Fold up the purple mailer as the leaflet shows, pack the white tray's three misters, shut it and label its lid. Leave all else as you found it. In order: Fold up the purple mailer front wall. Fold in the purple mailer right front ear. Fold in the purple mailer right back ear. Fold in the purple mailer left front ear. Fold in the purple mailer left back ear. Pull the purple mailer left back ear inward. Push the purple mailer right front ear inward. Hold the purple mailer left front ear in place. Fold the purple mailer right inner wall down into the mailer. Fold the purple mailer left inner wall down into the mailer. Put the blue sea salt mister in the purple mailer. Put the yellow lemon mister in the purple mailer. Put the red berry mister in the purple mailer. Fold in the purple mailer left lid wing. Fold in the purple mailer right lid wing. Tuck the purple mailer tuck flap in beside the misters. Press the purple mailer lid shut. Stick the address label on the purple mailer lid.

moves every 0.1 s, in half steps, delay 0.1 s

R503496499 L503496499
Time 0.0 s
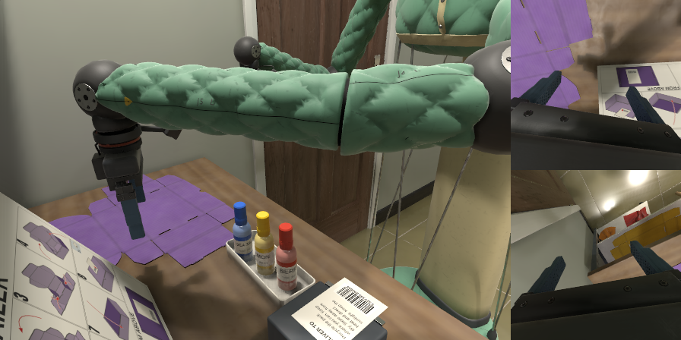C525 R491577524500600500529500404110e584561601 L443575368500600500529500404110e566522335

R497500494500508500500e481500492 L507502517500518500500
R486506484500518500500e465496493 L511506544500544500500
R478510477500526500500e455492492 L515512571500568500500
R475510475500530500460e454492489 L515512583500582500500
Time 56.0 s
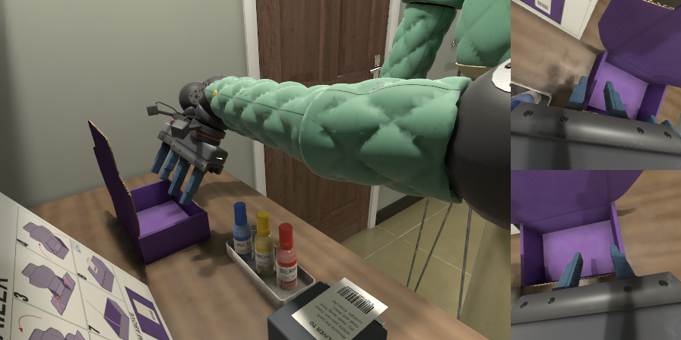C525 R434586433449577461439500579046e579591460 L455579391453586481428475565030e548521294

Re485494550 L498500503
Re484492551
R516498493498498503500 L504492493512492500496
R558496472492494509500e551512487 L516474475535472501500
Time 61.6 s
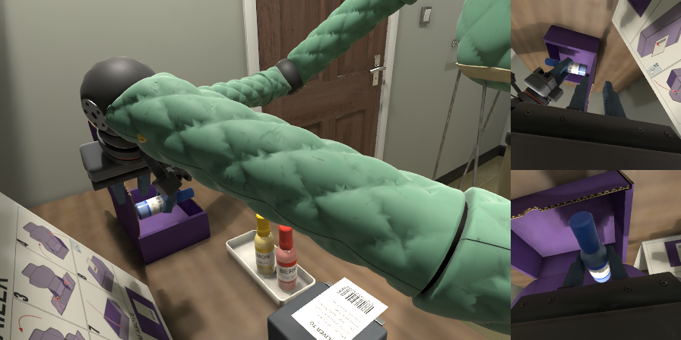C525 R441592403467592477558500419035e527543523 L443563366468582548419502442026e572545284

hold
R502496497
R503496495
hold
hold
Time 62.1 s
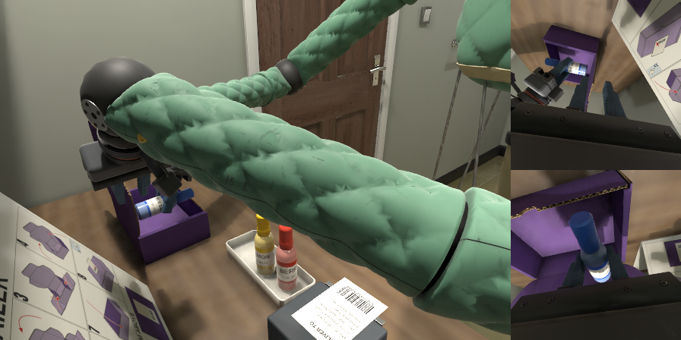C525 R441592403467592477558500419035e527543523 L443563366468582548419502442026e572545284

hold
R497526498499500502500
R492554495
R493568493
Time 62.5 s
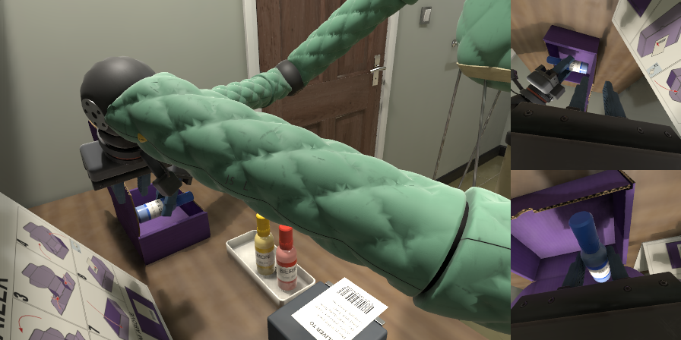C525 R440598402467591476558500419035e528545521 L443563366468582548419502442026e572545284

R493560496
R499552497499502502500
R501538498
R503518499
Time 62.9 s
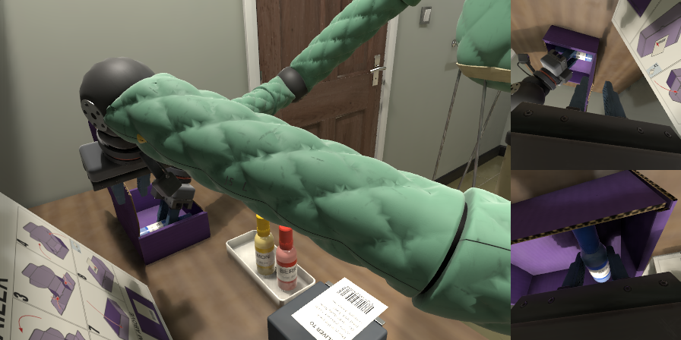C525 R439609402467591476557500418035e529548519 L443563366469582548419502442026e572545284

R503504499500500500513
hold
hold
hold
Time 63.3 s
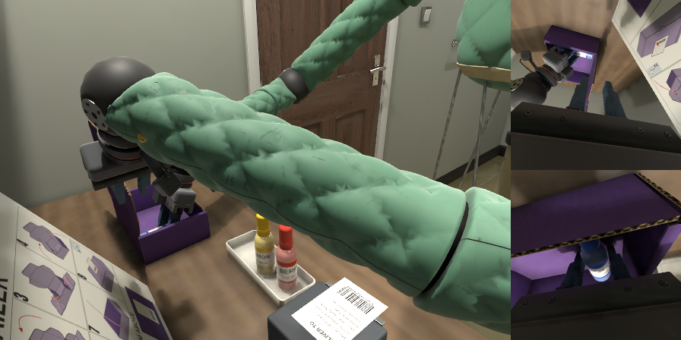C525 R439610402466591476557500418047e530549518 L443563366468582548419502442026e572545284

R503490499
R503460499496508500500e489492498
R507428500489518498500
R522418495473542495500
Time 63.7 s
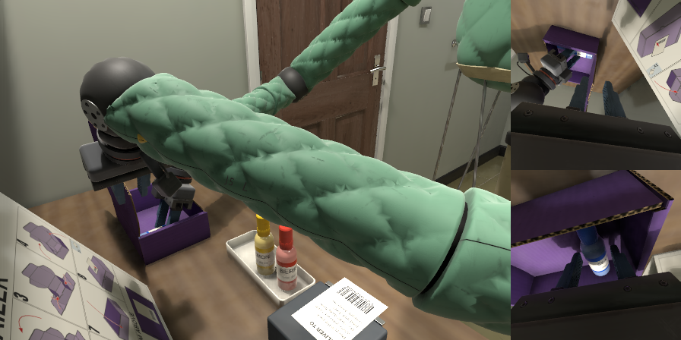C525 R439605402466591475554498416048e530548519 L443563366469582548419502442026e572545284

R541426491457564490500
R562444487447576486500
R575456486441580482500
R583472484438578478500
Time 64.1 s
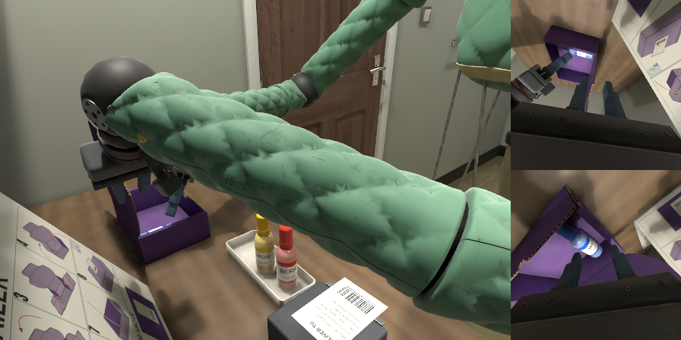C525 R450591400458583463504461408048e545558523 L444563366468582548419502442026e572545284

R586482483436576474500
R585488485437572472500
R588494484435572468500
R586496483433566467500
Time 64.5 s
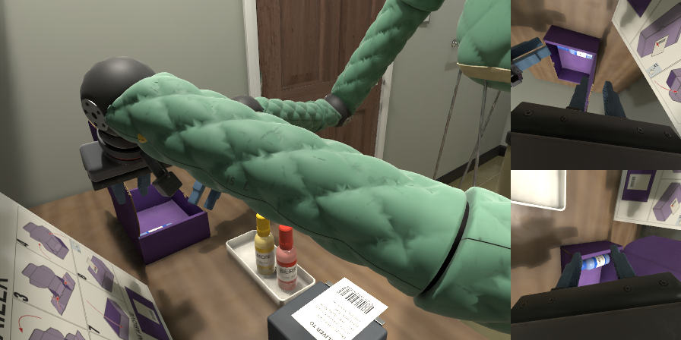C525 R465588397453574452457433439048e566572520 L443563366468582548419502442026e572545284

R591498484431564464500e680578412
R587496486432560462500e679562402
R584496487432556462500e677548391
R586498483429554458500e680534379
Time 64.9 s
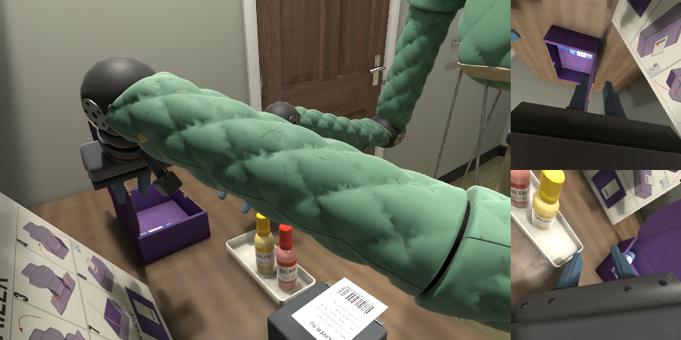C525 R485587394446559440422438509048e613590498 L444563366468582548419502442026e571545285

R587500482427550454500
R585500480427546452500
R579502476430542454500
R557512462449530465500e596486407
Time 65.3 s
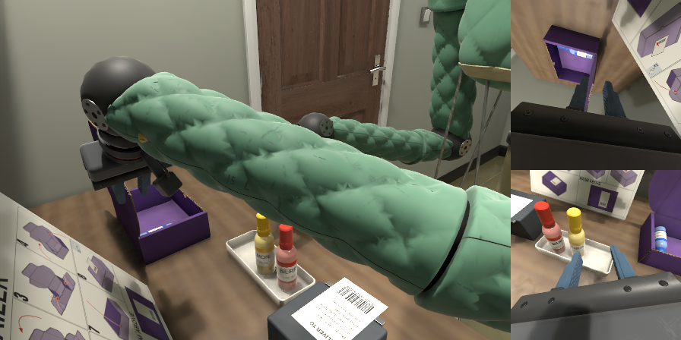C525 R501587391443546432419478554048e641592479 L443563366468582548419502442026e571545285

R528520452471516482500e533494452
R510516466488506493500
R502506489
hold
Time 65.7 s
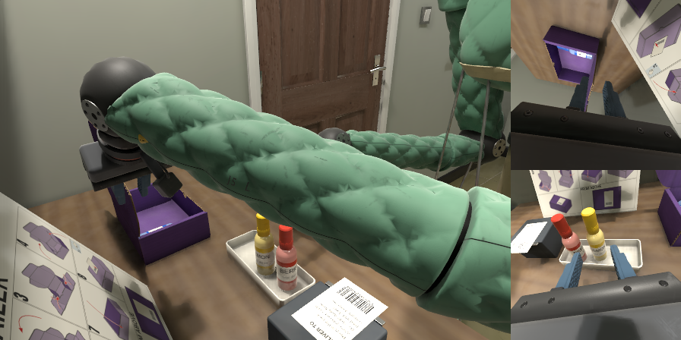C525 R506591383441541430424500565048e655589466 L443563366468582548419503442026e571545285

hold
hold
R503496499
R495502490
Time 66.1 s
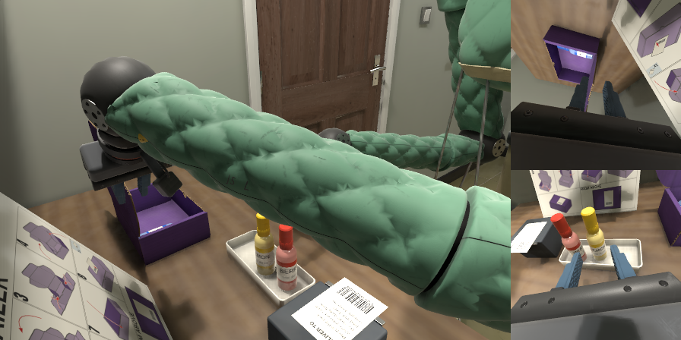C525 R506591383441541430424499565048e655589466 L444563366468582548419502442026e571545285

R478514472e457512494
R464522459498500499500e442516487
R461524457
R466522460e449514475
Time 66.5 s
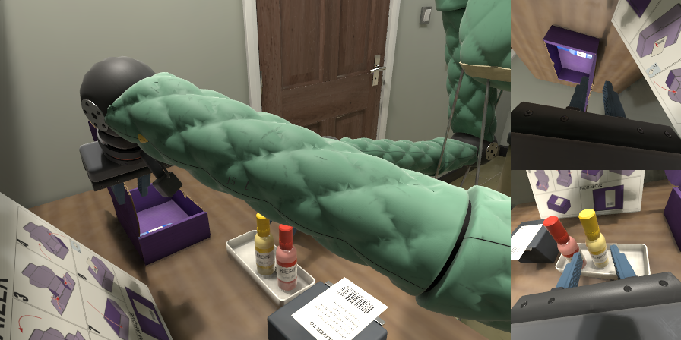C525 R501594377441540430424500565048e650591465 L443563366468582548419502442026e571545285

R475518465e449512491
R483512475
R492502490
R499498497500500500460
